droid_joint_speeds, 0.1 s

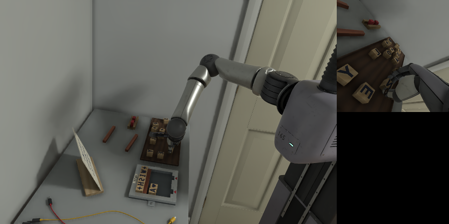R joints 90 66 50 112 64 93 -11, 336 -346 826, -2 -5 -100, -42 -90 5, 21, tips 13 23 104, 19 57 105, 5 56 105, -8 34 53. Torso joints 823. Base. Camera 681 500 1495, -30 -82 -48, -95 27 14

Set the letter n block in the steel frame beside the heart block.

[0.09, 0.07, 0.01, 0.09, 0.02, 0.09, -0.03, 0.93, 0.000, 0.000, 0.000, 0.000, 0.000, 0.000, 0.003, -0.014, -0.010, 0.000, 0.000, 0.000, 0.000, 0.000, 0.000, 0.00]
